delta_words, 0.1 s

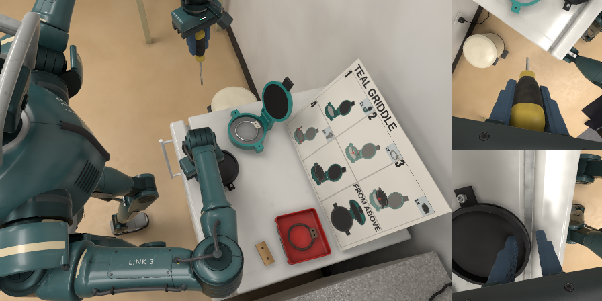R -31 875 342, 0 100 -1, -86 0 -50, 26. L -44 631 603, 0 100 -1, -80 0 -60, 29. Base. Camera 1743, 4 90 43, 100 -4 0

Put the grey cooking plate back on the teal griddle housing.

R right 0 close 26 L right 0 close 28 B500500500
